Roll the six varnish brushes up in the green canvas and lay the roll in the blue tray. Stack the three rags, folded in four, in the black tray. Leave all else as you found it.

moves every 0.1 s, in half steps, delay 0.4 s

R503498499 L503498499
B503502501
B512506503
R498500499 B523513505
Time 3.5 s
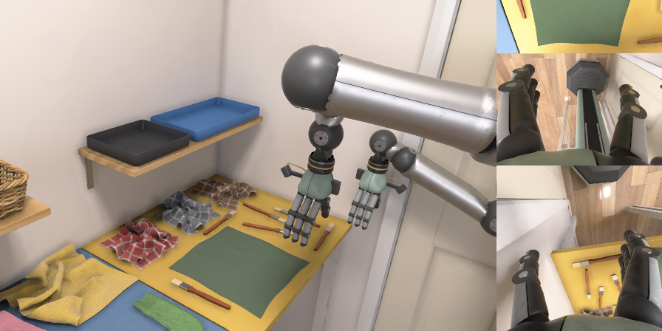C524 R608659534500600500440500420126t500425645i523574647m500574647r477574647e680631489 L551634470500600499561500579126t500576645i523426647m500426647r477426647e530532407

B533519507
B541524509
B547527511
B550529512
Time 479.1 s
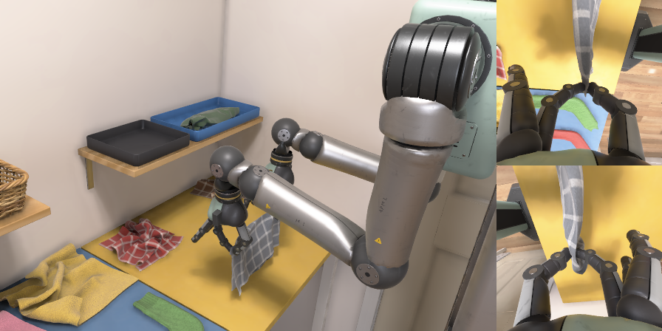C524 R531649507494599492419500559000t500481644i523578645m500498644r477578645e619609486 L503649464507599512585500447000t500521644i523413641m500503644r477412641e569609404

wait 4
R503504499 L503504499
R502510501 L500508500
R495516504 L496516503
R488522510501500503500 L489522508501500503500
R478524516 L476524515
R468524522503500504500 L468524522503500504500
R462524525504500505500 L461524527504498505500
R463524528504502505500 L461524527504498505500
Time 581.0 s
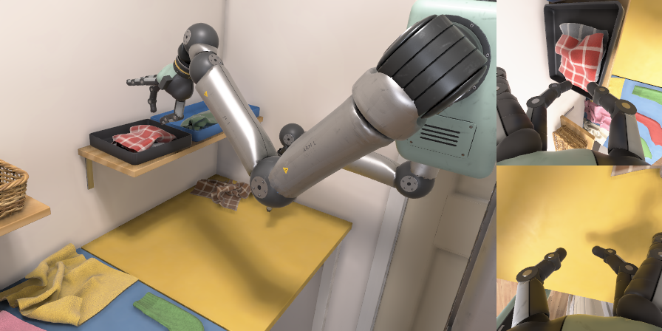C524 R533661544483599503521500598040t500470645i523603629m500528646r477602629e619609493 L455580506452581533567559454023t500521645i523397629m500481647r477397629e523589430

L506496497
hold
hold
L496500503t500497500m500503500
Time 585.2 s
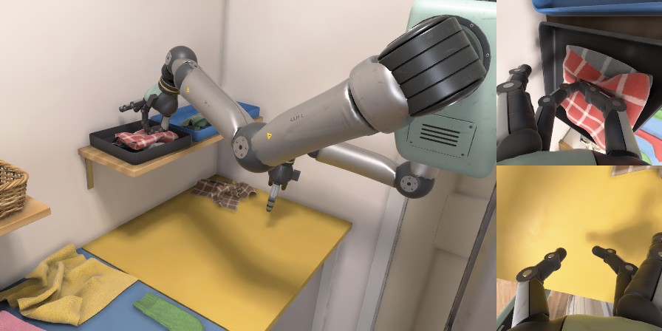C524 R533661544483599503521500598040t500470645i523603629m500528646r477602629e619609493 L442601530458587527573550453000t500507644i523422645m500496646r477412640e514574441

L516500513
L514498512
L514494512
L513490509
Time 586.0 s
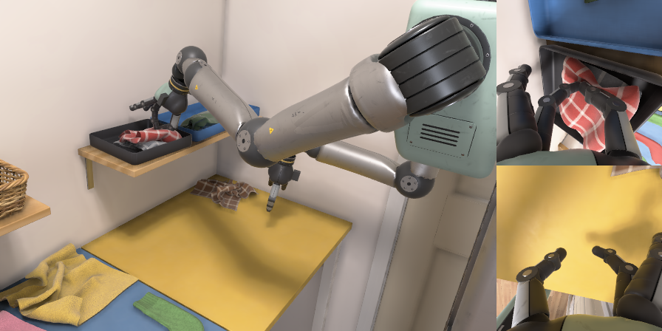C524 R533661544483599503521500598040t500470645i523603629m500528646r477602629e619609493 L447601536458587527573550453000t500507644i523422645m500496646r477412640e516572444

L511468483501500503500
L513466475503500504500
L516464461503500506500t500482490m500529481
L516462452505500507500t500487493i500507503m500521487r500503502
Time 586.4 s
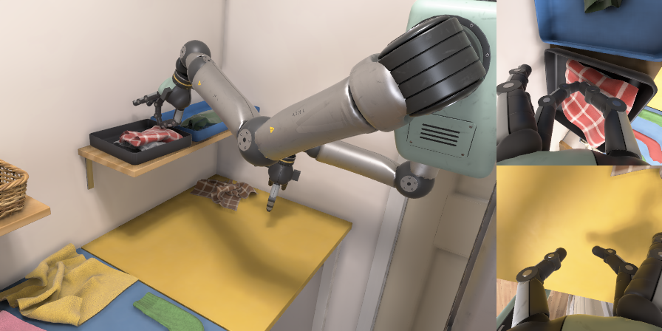C524 R533661544483599503521500598040t500470645i523603629m500528646r477602629e619609493 L449596536458587527573550453000t500507644i523422645m500496646r477412640e516573445

L519462447505500507500t500494497m500512494r500505503
L519462447505500507500t500501499i500507503m500502499r500504502
L518462449505500507500i500495498r500497498
L515466454503500506500t500500499i500489495r500494496
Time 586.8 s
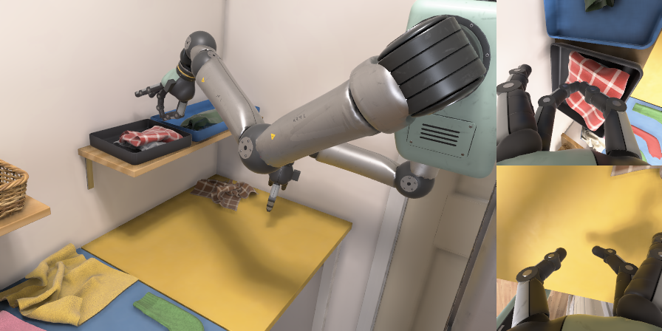C524 R533662544483599503521500598040t500470645i523603629m500528646r477602629e619609493 L452589530455584529571554454000t500507644i523422645m500496646r477412640e517579439

L513476466502500505500i500486493r500495496
L509484478i500488494r500495497
L504492488501498503500i500492496r500498498
Li500495497r500500499
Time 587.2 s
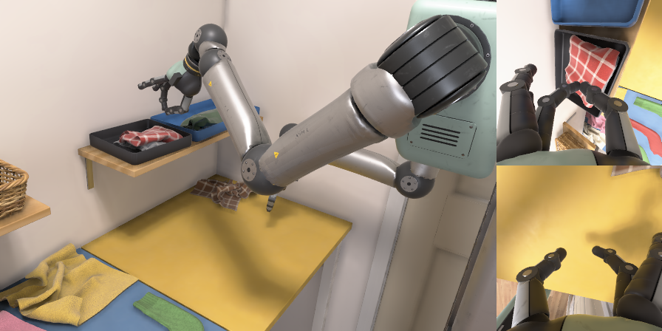C524 R533661544483599503521500598040t500470645i523603629m500528646r477602629e619609493 L456580519450580533567560456000t500510644i523426647m500495646r477414642e519585433

L501498498500500500500i500497498r500497497
hold
hold
hold
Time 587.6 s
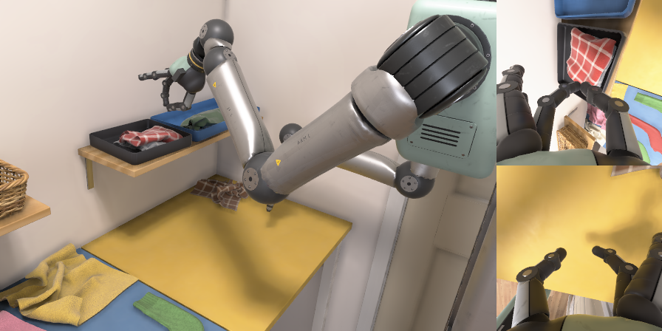C524 R533661544483599503521500598040t500470645i523603629m500528646r477602629e619609494 L457578515448579534566562457000t500510644i523412640m500495646r477409638e519586430

hold
R495500504502500501500 L507502490t500501499i500498499m500500499r500494495
R491502513501500503500 L516506479t500510501i500493496m500489501r500493495
R483504523500498504500 L529510463501500503500t500520501i500490493m500476501r500489491
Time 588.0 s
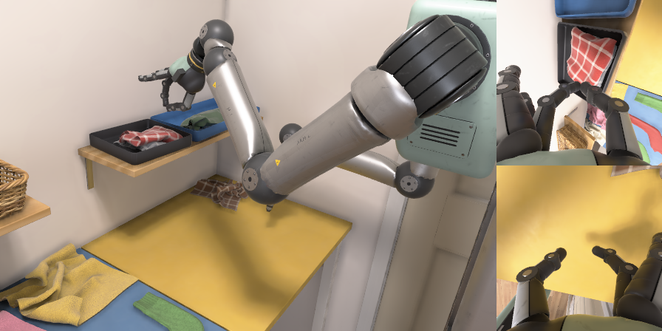C524 R533661544483599503521500598040t500470645i523603629m500528646r477602629e619609493 L457578515448579534566562457000t500510644i523410639m500495646r477410639e519586431

R476506533502498505500 L538514450503500504500t500522501i500490492m500474501r500489491e526538459
R470506539502498505500 L546518438504500505500m500481500e533544450
R470506540501498507500 L548520435503500504500t500509500r500494494e534542441
R469508542502498508500 L548526435501500503500i500496496m500497500r500496497e533538438
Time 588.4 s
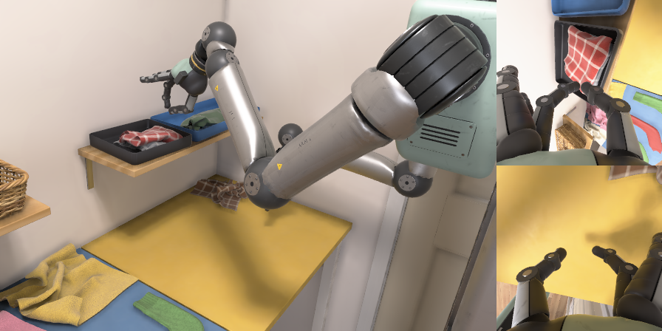C524 R532662546482598504521500598040t500470645i523603629m500528646r477602629e618609494 L459579512448579534566562457005t500514644i523405636m500491646r477407637e520588429

R469508542502498508500 L543534441t500501500e535534442
R468508544502498508500e471486541 L533548447497498496500m500501500e537528447
R468508544502498508500 L522558455495498493500r500499499e539524457
R470508543502498505500 L513568462494500490500t500499500
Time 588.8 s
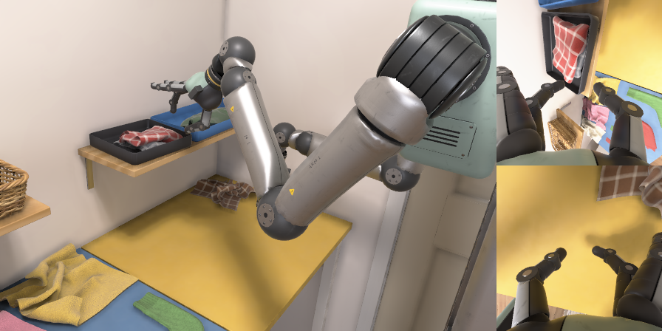C524 R524664556477597504519500598040t500470645i523603629m500528646r477602629e609607500 L470584498445576536563565459046t500533645i523400632m500469647r477399631e529599414

R470510540501498507500 L510574464493500487500
R473512538501498507500 L509576466491498486500
R477514535502498505500 L509576466491498486500
R478516533 L509576466491500486500
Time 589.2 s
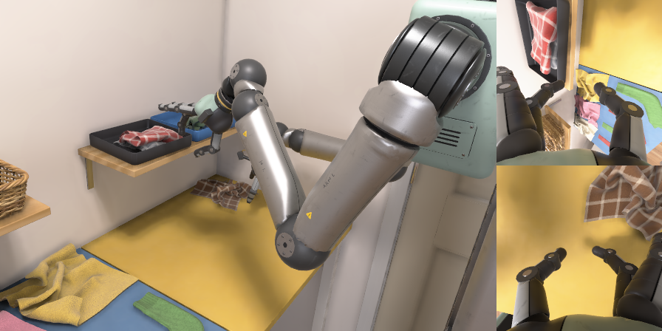C524 R516667566472596505517500598040t500470645i523603629m500528646r477602629e603604509 L476597488449579534566561457046t500533645i523400632m500469647r477397629e538605404

R480520530502500505500 L508576468493498487500
R482520525 L507576474493498487500
R487520520501500503500 L505578478491500486500
R490522515 L504580484490500485500
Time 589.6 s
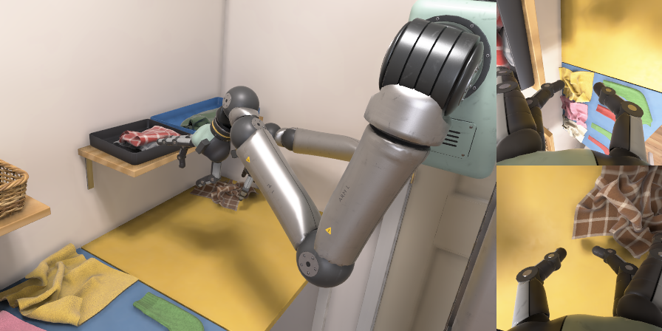C524 R510671574469595505516501599040t500470645i523603629m500528646r477602629e597600516 L477614480457586528573551454045t500532645i523400632m500469647r477397629e547608399

R494522506 L500580487490498485500
R497522501 L502582488491498486500
R500520500 L502580488491498486500
R503520499 L503576486491498486500
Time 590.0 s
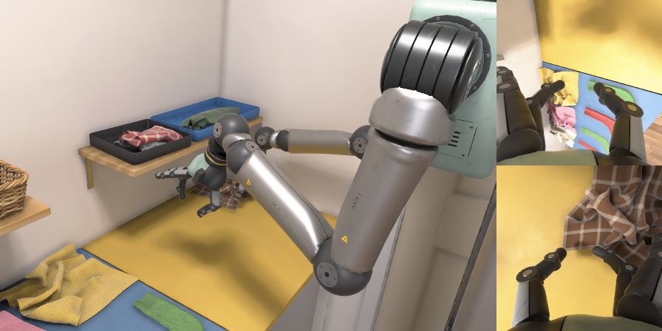C524 R507676580466594505516501599040t500470645i523603629m500528646r477602629e593596522 L479632476466592522578540452045t500532645i523400632m500469647r477397629e552609397

R501518498 L501564489493500487500
R501512498 L502546492496500491500
R501508498 L503528495497500496500
L502512496498500499500
